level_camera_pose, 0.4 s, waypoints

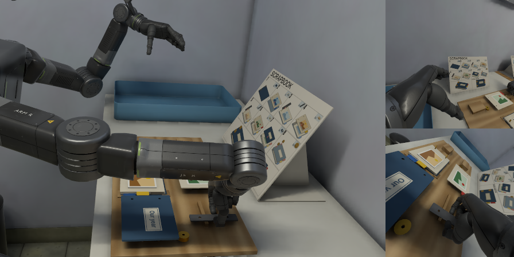R 100 504 750, 0 100 0, -17 0 99, 10, tips 18 29 107, 18 63 108, 6 44 69, -10 40 62, -21 40 56. L -73 229 1351, 33 66 -68, -94 28 -18, 96, tips 15 12 123, 21 -106 124, 4 -106 125, -13 -107 122, -28 -104 102. Base. Camera 521, 3 36 93, 100 -10 0
R525626438500600500483500599010t500500500i500500500m500500500r500500500l500500500 L482557588533566432406528482096t500500500i500500500m500500500r500500500l500500500 B500500500

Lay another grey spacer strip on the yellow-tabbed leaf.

R525622438500600500483500599000t501504498i501495498m500500496r500501496l500501497
